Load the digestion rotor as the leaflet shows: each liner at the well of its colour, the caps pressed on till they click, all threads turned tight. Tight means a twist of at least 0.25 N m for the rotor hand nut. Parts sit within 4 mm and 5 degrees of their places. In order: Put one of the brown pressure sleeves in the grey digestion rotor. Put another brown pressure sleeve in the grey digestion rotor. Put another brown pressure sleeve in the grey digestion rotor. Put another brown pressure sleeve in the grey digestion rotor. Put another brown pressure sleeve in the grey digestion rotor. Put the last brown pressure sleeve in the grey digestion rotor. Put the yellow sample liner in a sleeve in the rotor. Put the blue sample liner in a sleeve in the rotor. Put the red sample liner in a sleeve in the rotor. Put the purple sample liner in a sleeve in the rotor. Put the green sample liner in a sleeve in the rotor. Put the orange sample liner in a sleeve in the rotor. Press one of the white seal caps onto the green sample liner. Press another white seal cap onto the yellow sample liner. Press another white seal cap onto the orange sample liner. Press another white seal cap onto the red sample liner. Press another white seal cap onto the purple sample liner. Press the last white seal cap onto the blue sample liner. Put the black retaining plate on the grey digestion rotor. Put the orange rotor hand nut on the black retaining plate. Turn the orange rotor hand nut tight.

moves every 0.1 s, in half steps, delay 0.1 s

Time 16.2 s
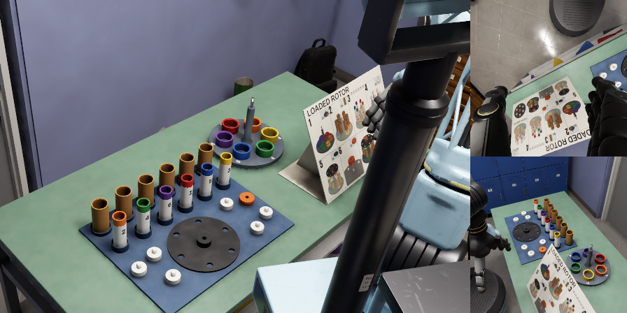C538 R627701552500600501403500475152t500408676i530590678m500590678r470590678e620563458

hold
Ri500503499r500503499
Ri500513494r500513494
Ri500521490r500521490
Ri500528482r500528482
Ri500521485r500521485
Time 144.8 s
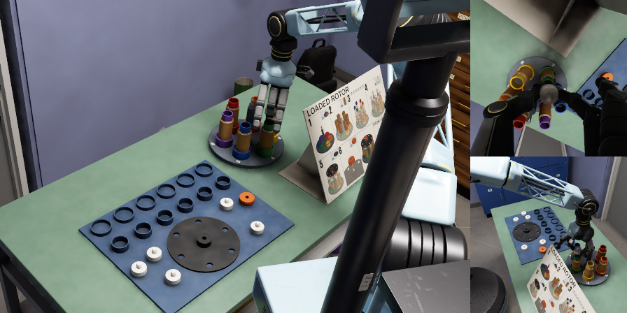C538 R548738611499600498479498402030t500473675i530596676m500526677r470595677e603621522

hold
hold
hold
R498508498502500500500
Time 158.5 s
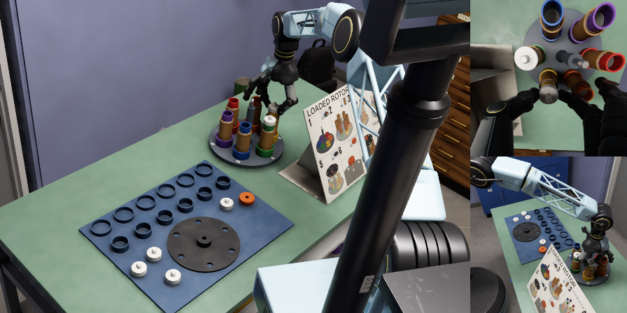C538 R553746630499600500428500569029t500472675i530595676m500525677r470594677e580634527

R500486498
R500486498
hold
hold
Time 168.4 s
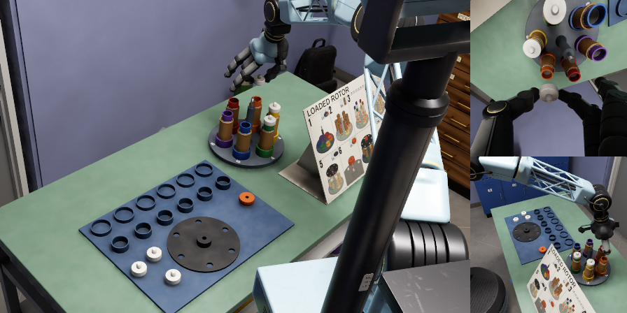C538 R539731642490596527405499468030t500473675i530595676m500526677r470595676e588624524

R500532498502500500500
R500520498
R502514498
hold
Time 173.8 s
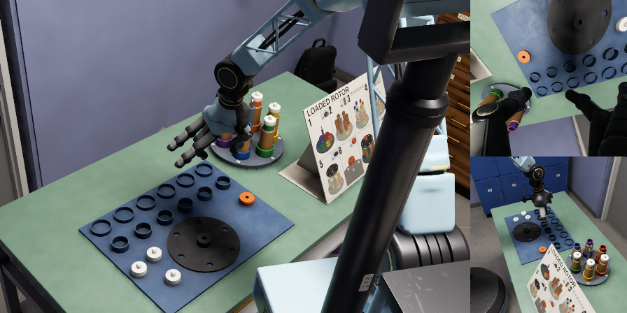C538 R508734547493599515409500459064t500455676i530624657m500543678r470625657e569578486

R464506392494496497500
R465508390
R464508392494496497500
R462506392494496497500
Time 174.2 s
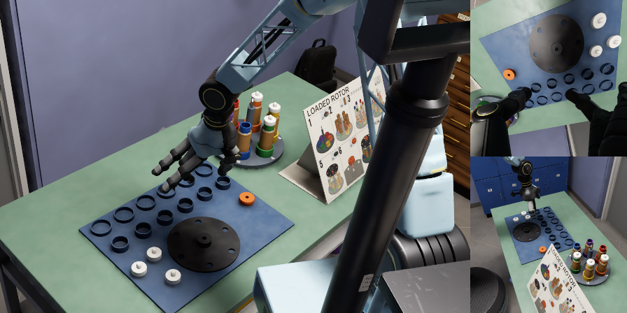C538 R501736524494599512410500457064t500455676i530624657m500543678r470625657e561574477

R462506392494496497500
R465508390496496498500
R464512392496496500500
R466528396496496500500
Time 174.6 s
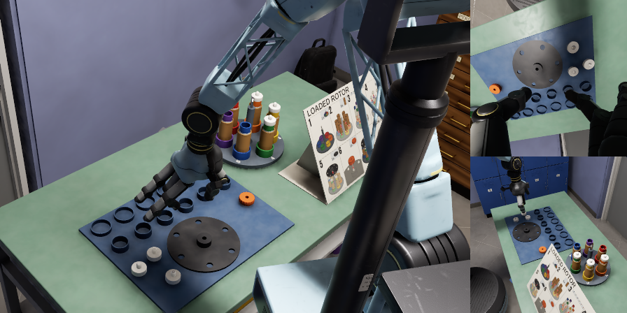C538 R493737501496599509411500454064t500455676i530624657m500543678r470625657e553571468

R469546407496498498500
R475572427496498498500
R483588448
R493586471
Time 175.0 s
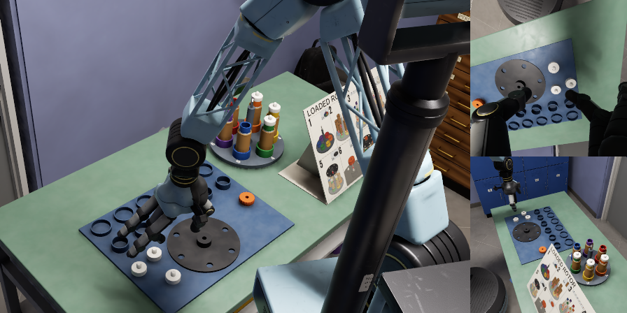C538 R487747481497600507412500453064t500455676i530625657m500543678r470625657e539574463

R497574488
R500552498
R502534500
R502520500
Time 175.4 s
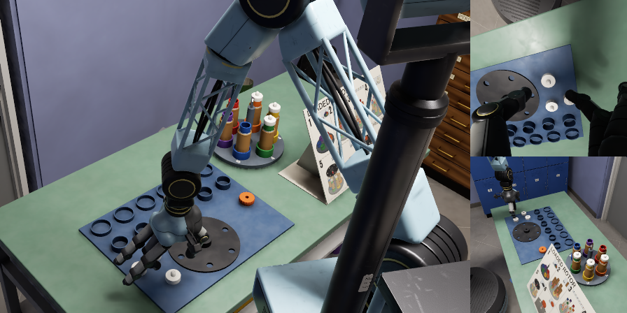C538 R486763477497600506412500452064t500455676i530625657m500543678r470625657e523584463

R500512500
hold
hold
R502500500
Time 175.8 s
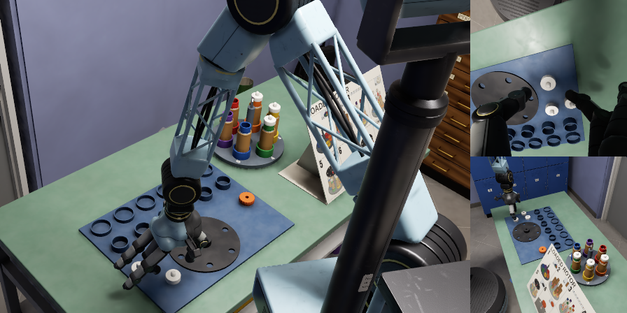C538 R486766477497600506412500452064t500455676i530625657m500543678r470625657e520586463

hold
R500502500t500501500m500499500
R500510500t500505500m500495500
R502520500
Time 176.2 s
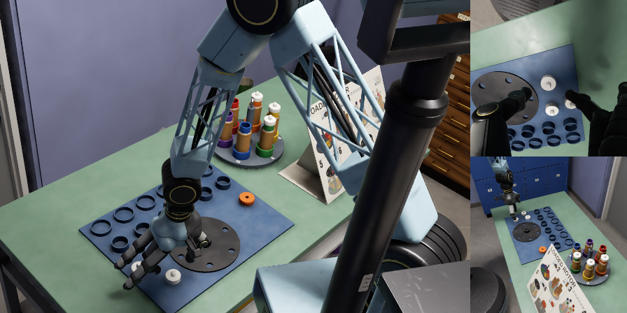C538 R486766477497600506412500452064t500455676i530625657m500543678r470625657e520586463

R502534500t500505500m500495500
R502542500t500505500m500495500
R502538500t500505500m500495500
R500530500500500500500t500505500m500495500
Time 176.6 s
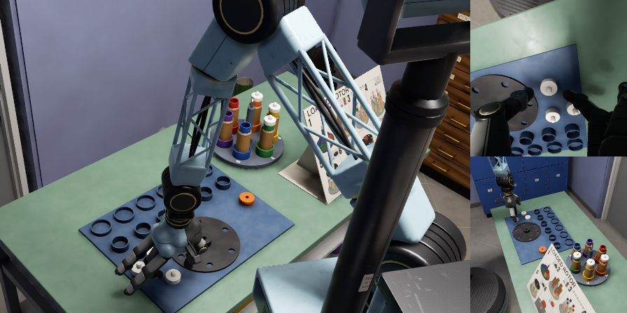C538 R486772477497600506412500452054t500460676i530625657m500538678r470625657e514591462

R500520500t500505500m500495500
R500512500t500505500m500495500
Rt500505500m500495500
R502502500t500505500m500495500
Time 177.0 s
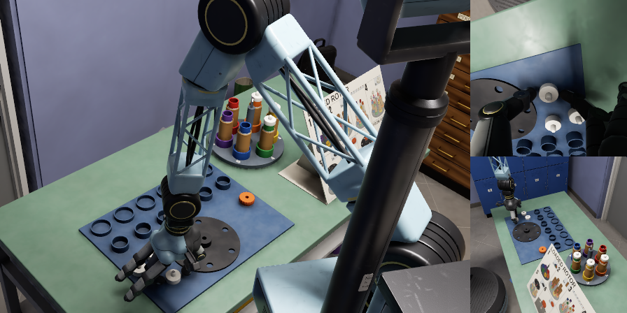C538 R486777477497600506412500452043t500465676i530625657m500532678r470625657e510595462

Rt500505500m500495500
Rt500505500m500495500
Rt500501500m500499500
Rt500508497i500497502m500486495r500498501
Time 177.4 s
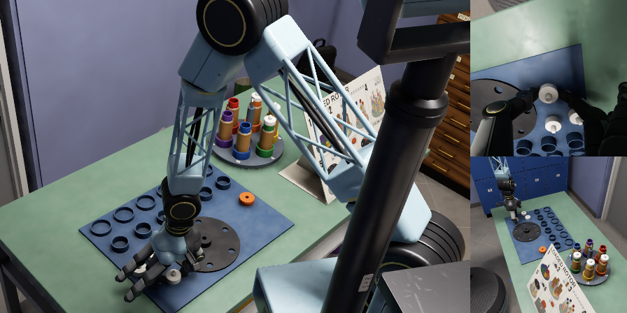C538 R486777477497600506412500452034t500470676i530625657m500528679r470625657e509595462

R500498498t500518493i500493506m500471488r500495504
R500486498t500526489i500493506m500460481r500492507
R500470500i500492506m500462482r500492506
R501444506t500525490i500492506m500461482r500492506
R505422513i500492506r500492506
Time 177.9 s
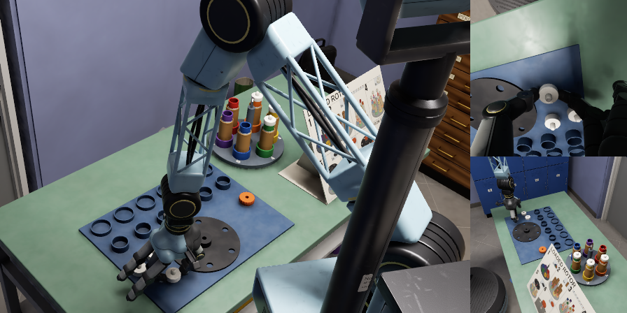C538 R486775477497600506412500452030t500472675i530617663m500526677r470618663e512593462

R510414539500504500500i500492505r500492505e599442532
R515422568498506500500i500492505r500492505e597454536
R519442594498508500500i500492505r500492505e586474545
R522460605498510500500i500492505r500492505e575490554
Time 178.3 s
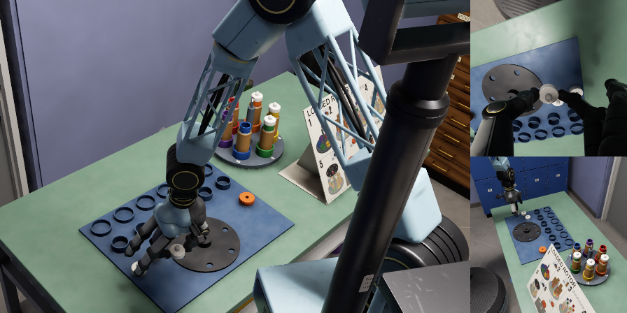C538 R488758485497600507411500454030t500472675i530608669m500526677r470608670e530581466

R525470609498512500500i500492504r500492504
R525474611500514500500i500493503r500495503
R525476611500516500500
R523474611500518500500i500496502r500497501
